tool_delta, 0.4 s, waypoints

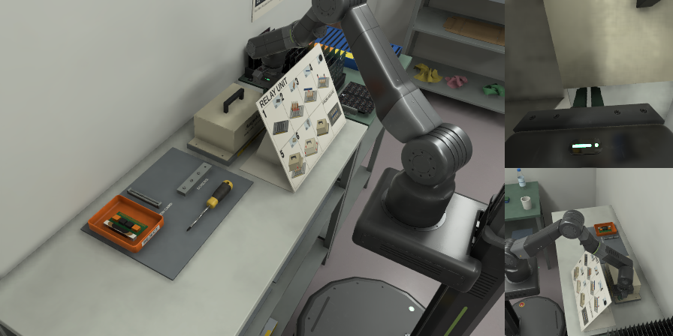R 99 876 1285, -3 100 -7, -86 1 51, 7. Base. Camera 934, 4 68 74, 100 -5 0

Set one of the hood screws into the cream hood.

R502500500500500500493 B500500500
